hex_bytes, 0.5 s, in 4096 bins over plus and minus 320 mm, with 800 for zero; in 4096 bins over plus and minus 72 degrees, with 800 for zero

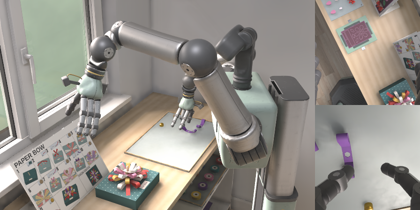R 147 1084 1948, -5 100 -6, -57 -8 -82, 36, tips 0 -28 145, 23 100 132, 0 26 147, -23 103 129. L -249 617 1122, -37 90 -23, -52 0 85, 126, tips 0 76 145, 23 -74 147, 0 -74 147, -23 -74 147. Base. Camera 1167, 0 45 89, 100 1 0

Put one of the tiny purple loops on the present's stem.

8A071685D7FE80080EB6A800800800800800800800800800800800800800800801800800800000800800800800800800800800800800800800800800800
